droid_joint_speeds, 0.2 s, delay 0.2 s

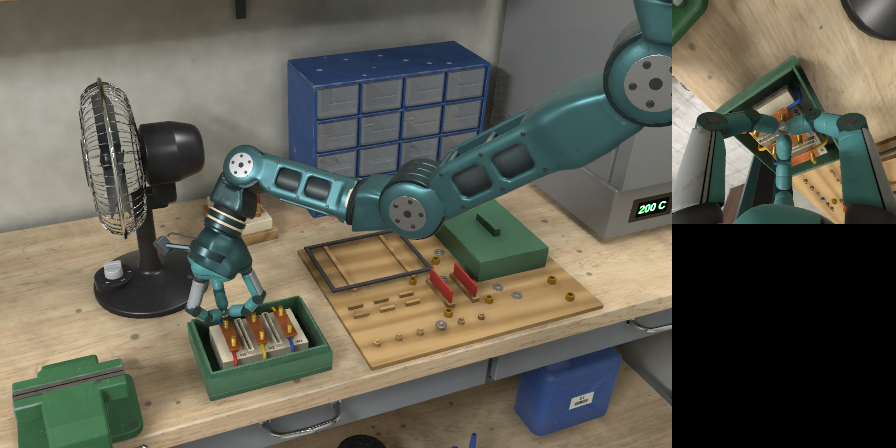R joints -10 42 51 38 -83 105, 597 164 82, -1 0 -100, -11 -99 0, 14, tips 0 -16 136, 12 7 136, -14 8 136. Torso joints 824. Base. Camera -69 836 833, 48 -70 -53, -82 -57 2

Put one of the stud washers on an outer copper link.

[0.00, 0.00, 0.00, 0.00, 0.00, 0.00, 1.00, 0.000, 0.000, 0.000, 0.000, 0.000, 0.000, 0.000, 0.000, 0.000, 0.000, 0.000, 0.000, 0.00]
